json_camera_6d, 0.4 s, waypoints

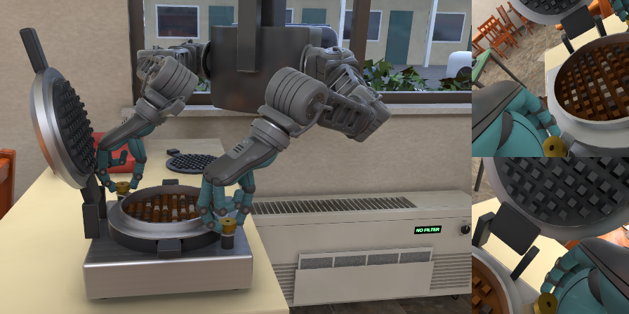R -221 51 822, -2 96 28, -97 5 -24, 23, tips 15 27 124, 24 65 125, 6 65 125, -10 41 65. L -14 100 675, -2 96 29, 92 -10 39, 23, tips 15 -27 124, 24 -64 125, 6 -66 125, -10 -40 66. Base. Camera 1261, 2 -96 -29
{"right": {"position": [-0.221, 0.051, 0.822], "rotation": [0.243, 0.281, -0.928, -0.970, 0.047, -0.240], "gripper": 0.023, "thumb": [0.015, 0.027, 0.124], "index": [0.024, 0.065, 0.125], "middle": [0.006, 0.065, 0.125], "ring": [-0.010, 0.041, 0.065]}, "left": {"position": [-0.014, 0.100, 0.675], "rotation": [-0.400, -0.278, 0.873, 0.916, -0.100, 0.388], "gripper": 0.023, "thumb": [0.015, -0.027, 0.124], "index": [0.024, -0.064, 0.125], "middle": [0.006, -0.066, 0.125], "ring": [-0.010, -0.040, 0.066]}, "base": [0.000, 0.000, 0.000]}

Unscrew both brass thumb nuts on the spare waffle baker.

{"right": {"position": [-0.222, 0.052, 0.822], "rotation": [0.686, 0.224, -0.692, -0.727, 0.186, -0.661], "gripper": 0.006, "thumb": [0.017, 0.049, 0.117], "index": [0.022, 0.054, 0.122], "middle": [0.006, 0.054, 0.121], "ring": [-0.010, 0.041, 0.061]}, "left": {"position": [-0.013, 0.100, 0.674], "rotation": [-0.799, -0.184, 0.573, 0.601, -0.224, 0.767], "gripper": 0.007, "thumb": [0.018, -0.051, 0.117], "index": [0.022, -0.054, 0.122], "middle": [0.006, -0.054, 0.121], "ring": [-0.010, -0.040, 0.061]}, "base": [0.000, 0.000, 0.000]}
